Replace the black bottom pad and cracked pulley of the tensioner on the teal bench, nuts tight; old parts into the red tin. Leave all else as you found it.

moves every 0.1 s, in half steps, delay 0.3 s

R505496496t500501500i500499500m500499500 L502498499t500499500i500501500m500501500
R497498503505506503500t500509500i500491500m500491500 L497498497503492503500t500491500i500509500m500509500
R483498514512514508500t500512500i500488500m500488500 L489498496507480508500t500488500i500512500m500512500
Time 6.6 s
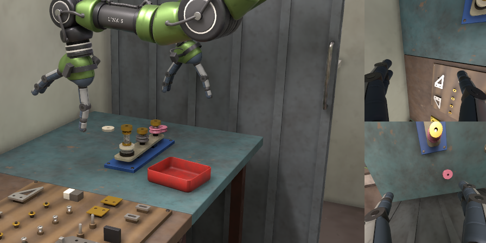C518 R505605658500600500412500548126t500425646i512574647m488574647e559519624 L427593567458588523577548458126t500575645i512426647m488426647e514531519

R465496527524532516500t500511500i500489500m500489500 L482500492510460512500t500489500i500511500m500511500
R447490540535550523500t500510499i500490499m500490499 L479502484515440514500t500489500i500511500m500511500
R441486545539566524500t500511500i500489500m500489500 L480506477517426514500t500489500i500511500m500511500
R440478544538574526500t500511500i500489500m500489500 L485504473520422511500t500489500i500511500m500511500
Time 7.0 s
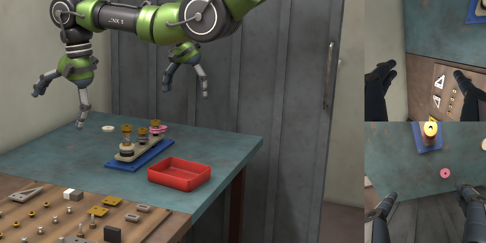C518 R503605660498600504415496552111t500435646i512563647m488563647e559519624 L426593566454586522578551464112t500565646i512436647m488436647e514531519

R448474537531578526500t500512500i500488500m500488500 L494508471521422509500t500489500i500511500m500511500
R454472529525578526500t500511500i500489500m500489500 L501508473522422505500t500489500i500511500m500511500
R463472521518578524500t500511500i500489500m500489500 L511510472524420500500t500489500i500511500m500511500
R465468514514582525500t500512500i500488500m500488500 L518512472526418496500t500489500i500511500m500511500
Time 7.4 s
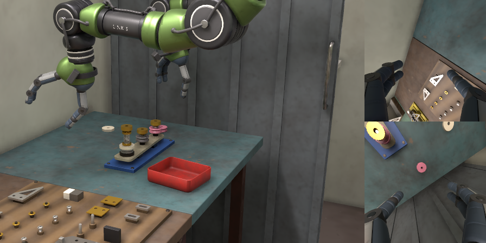C518 R492603669491595528442472576086t500448646i512551647m488551647e559519624 L422594563442581508581558504086t500552646i512449647m488449647e517534517

R470468508508582525500t500512500i500488500m500488500 L525514474526418493500t500489500i500512500m500512500
R472470501504582523500t500504500i500497500m500497500 L530516477526420491500t500488500i500512500m500512500
R475472492498580523500t500514497i500489498m500489498 L537516482528422487500t500488500i500512500m500512500
R474472485493582522500t500505500i500495500m500495500 L544518486531422484500t500487500i500513500m500513500
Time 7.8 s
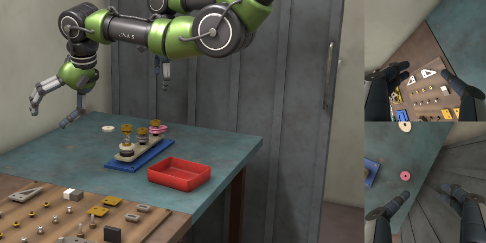C518 R485598673495590543488457589058t500462646i512537647m488537647e559520623 L423596558442581491569554548059t500539646i512462647m488462647e520537514

R472472477485582523500t500515496i500488497m500488497 L546518492531422481500t500492498i500506499m500506499
R472472471483580523500t500530487i500475492m500475492 L551518498531424478500t500477491i500518494m500518494
R469470464477578522500t500497501i500501501m500501501 L551514504530428477500t500492497i500506498m500506498
R466470458473578523500 L555512508532430475500t500481492i500516495m500516495
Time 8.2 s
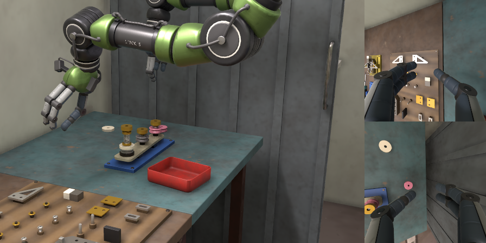C518 R480594672504591542536460584038t500473645i512528646m488528646e559521621 L430600555456588481541539583030t500524646i512477647m488477647e524541512

R461466452466578524500 L556508516535430473500t500510505i500495503m500495503
R457464444461576523500t500492502 L559508523536430469500t500511505i500493503m500493503
R460464447463566521500 L553504525535436470500
R465470456467552517500 L544500523528450474500
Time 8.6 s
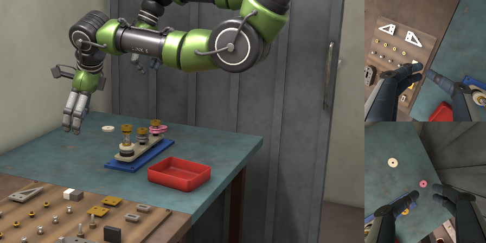C518 R474589666508596526576478561031t500476645i512524646m488524646e559521621 L438602555477596483505518598000t500507639i512490643m488490643e528543509

R478478471478534511500i500501500m500501500 L529498515518466482500
L515498508
R498494494
R502498499498502501500
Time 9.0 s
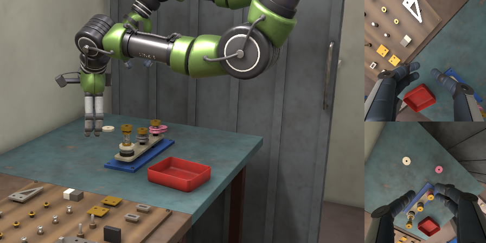C518 R466583657501600502596498530039t500471645i512527647m488527647e559522620 L448603560499600498470501595022t500520645i512481646m488481646e532546506

hold
hold
hold
hold
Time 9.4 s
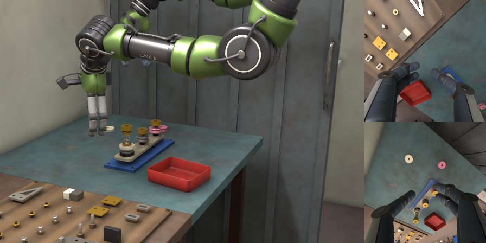C518 R465583656500600500596500527040t500471645i512528647m488528647e559522620 L448604561501600500467500595022t500520645i512481646m488481646e532546506

R506496498 L503498497
L505496496
R506496498
hold
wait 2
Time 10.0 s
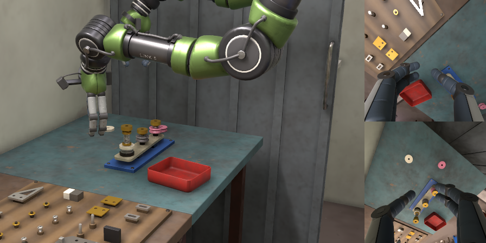C518 R466583656500600500596500527040t500471645i512528647m488528647e559522619 L449603560500600500468501595022t500520645i512481646m488481646e533546506

hold
B507495504
B518487510
B529479517
R496506511500500500500 L496504511 B536474521
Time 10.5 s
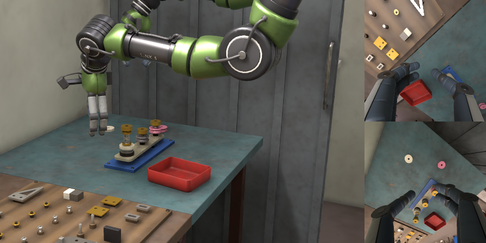C518 R466583656500600500596500527040t500471645i512528647m488528647e559522619 L449603560500600500468501595022t500520645i512481646m488481646e533546506

B539472523
B537473521
B529479517
R511490488 L509494489501500502500 B517487510
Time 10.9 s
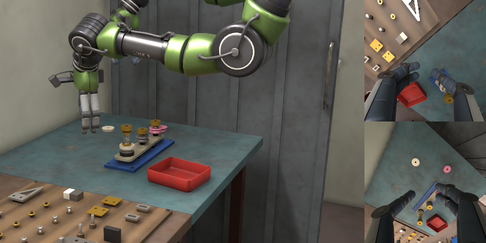C518 R452582662500600500595500532040t500471645i512528647m488528647e545522633 L440603566500600500463500593022t500520645i512481646m488481646e525546518

hold
hold
hold
hold
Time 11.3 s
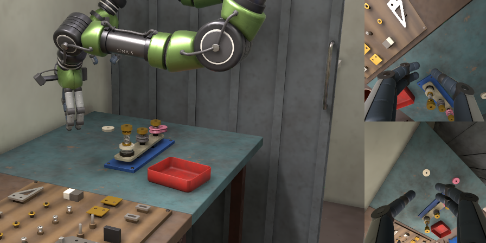C518 R440584669500600500593500536040t500471645i512528647m488528647e538523639 L432604572501600499459501591022t500520645i512481646m488481646e522546524

hold
hold
hold
hold
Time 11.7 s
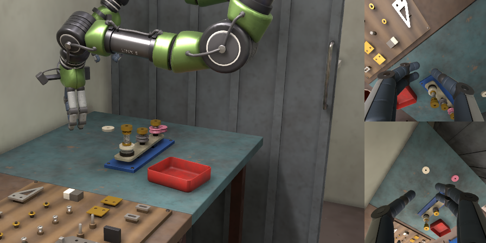C518 R442581665499600501593500536040t500471645i512528647m488528647e539523639 L434603569500600500459500591022t500520645i512481646m488481646e523546524

hold
hold
hold
hold
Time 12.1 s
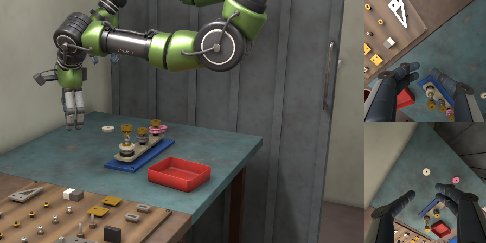C518 R441583668500600500593500536040t500471645i512528647m488528647e538523639 L433604571500600500459501591022t500520645i512481646m488481646e522546524

R502526506500518500500 L501484502
R505554509500536500500 L501468502
R508576509500538500500 L503468500
R508576506500528500500 L504480499
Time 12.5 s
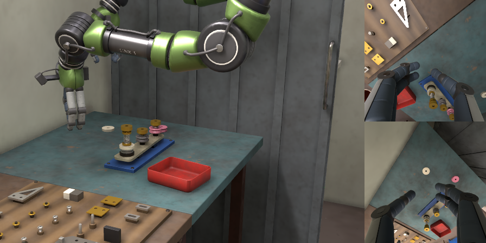C518 R442582667500600500593500536040t500471645i512528647m488528647e538523639 L434603570500600500459500591022t500520645i512481646m488481646e522546524

R507552502500516500500
R504526499
hold
hold
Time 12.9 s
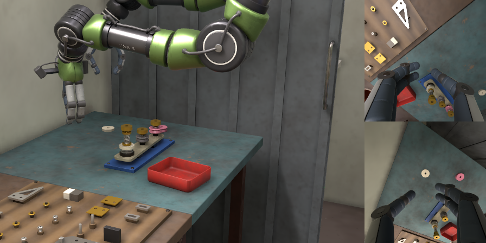C518 R442595669500600500599500517040t500471645i512528647m488528647e538523639 L433599570500600500459500591022t500520645i512481646m488481646e522546524

hold
hold
R504500499 L503502497
R504510499e496508501 L503512497e494510502
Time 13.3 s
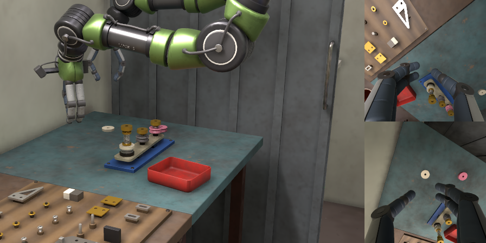C518 R442597669500600500599500515040t500471645i512528647m488528647e538523639 L433599570500600500459500591022t500520645i512481646m488481646e522546524

R504526499e496524501 L502526499e494526502
R504544499e494538502 L503544500e494542502
R502556499e493540504 L501556502e494548502
R502562499e490542503 L503564500e496550501
R502558499e493544504 L502558499e496552501
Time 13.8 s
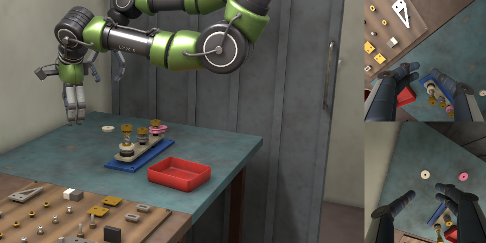C518 R442599668500600500599500515040t500471645i512528647m488528647e538525639 L433601570500600500459500591022t500520645i512481646m488481646e522548524

R503554500e494546502 L502556499e496552501
R503550500e494548502 L502552499e496552501
R504552499e494548502 L503552500e494552502
R503552497e494548502 L503552500e496552501
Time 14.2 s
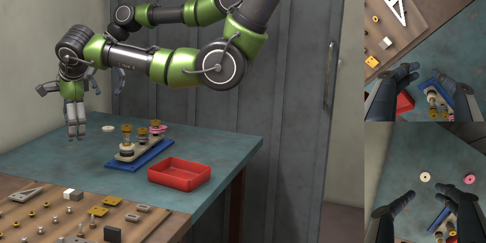C518 R442610668501600500599500515040t500471645i512528647m488528647e538533639 L433612570500600500459500591022t500520645i512481646m488481646e522557524

R503550497e496548501 L502550499e496552501
R502550499e496548501 L502552499e496552501
R503548500e497550503 L502550499e496552501
R504542499e498554501 L503542500e494552502
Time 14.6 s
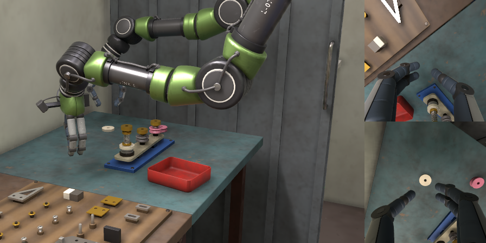C518 R442619669500600500599500515040t500471645i512528647m488528647e538543639 L433621570500600500459500591022t500520645i512481646m488481646e522567524

R504528499e500540500 L503528500e494538502
hold
hold
hold
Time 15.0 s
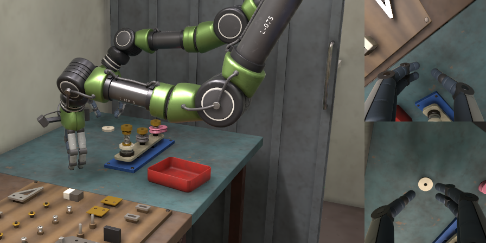C518 R442628669500600500599500515040t500471645i512528647m488528647e538552639 L433630570500600500459500591022t500520645i512481646m488481646e522576524

R504514499
R504530502
R504534502
R504528502501500502500
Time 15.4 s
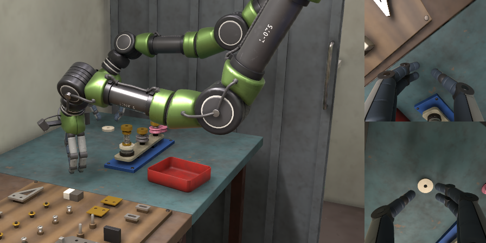C518 R442629668500600500599500515040t500471645i512528647m488528647e538556639 L433631570500600500459500591022t500520645i512481646m488481646e522579524

R503516500 L502498499
hold
hold
Rt500504500i500495500m500495500
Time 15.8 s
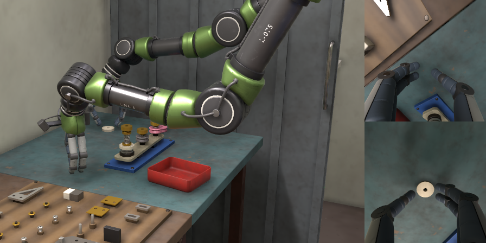C518 R442635669500600500599500515040t500471645i512528647m488528647e536553640 L433632570500600500459500591022t500520645i512481646m488481646e522579524

Rt500505500
Rt500505500i500495500m500495500
Rt500505500i500494500m500494500
Rt500505500i500495500m500495500
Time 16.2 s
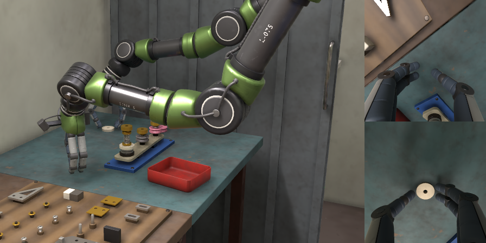C518 R442636669500600500599500515038t500472645i512527647m488527647e536553640 L433631570500600500459500591022t500520645i512481646m488481646e522579524

Rt500505500i500494500m500494500
Rt500505500i500494500m500494500
Rt500505500i500494500m500494500
Rt500502499i500499499m500498499
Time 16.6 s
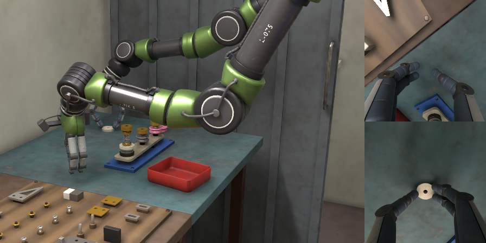C518 R442636669500600500599500515023t500479645i512520647m488520647e536553640 L433631570500600500459500591022t500520645i512481646m488481646e522579524

Rt500513495i500490496m500489496
Rt500524488i500482491m500481491
Rt500532482i500475488m500474487
Rm500474488
Rt500531483
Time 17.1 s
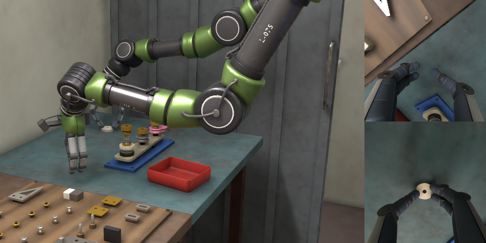C518 R442636669500600500599500515020t500480646i512517647m488518647e536553640 L433631570500600500459500591022t500520645i512481646m488481646e522579524

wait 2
R504494499 L502496499
R504484499e494480502 L502486499e496484501
R504470499e494462502 L502470499e496468501
R504452499e494446502 L503452500e496452501
R506438498e498444501 L503438500e494446502
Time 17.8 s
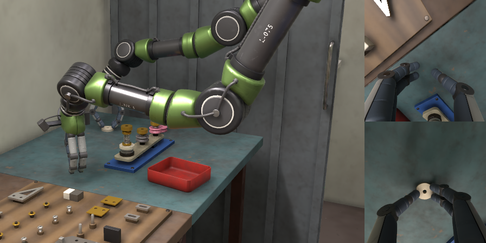C518 R442636669500600500599500515020t500481645i512517647m488519647e536553640 L433631570500600500459500591022t500520645i512481646m488481646e522579524

R506432498e500444500 L504434499e494444502
R506432498e498444501 L502436499e494442502
R503438497e494438502 L502442499e494442502
R502440499e493436504 L502442499e494442502
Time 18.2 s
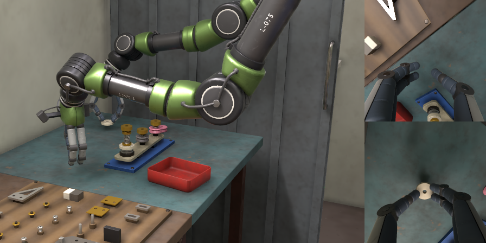C518 R442629669500600500599500515020t500481645i512517647m488519647e537547640 L433625570500600500459500591022t500520645i512481646m488481646e522573524

R502444499e493436504 L503444500e496444501
R504444499e493438504 L503444500e496444501
R504444499e494438502 L503444500e494444502
R504444499e493438504 L502446499e494444502
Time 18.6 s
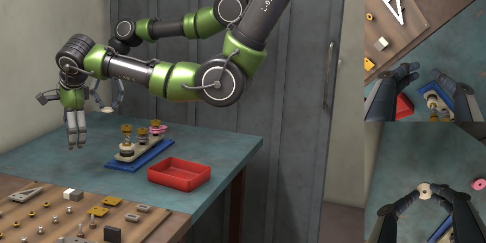C518 R442618669500600500599500515020t500481645i512517647m488519647e537538639 L433614570500600500459500591022t500520645i512481646m488481646e522563524

R504446499e493436504 L502448499e494444502
R504454499e488430505 L502456499e496444501
R504468499e487440506 L502470499e496456501
hold
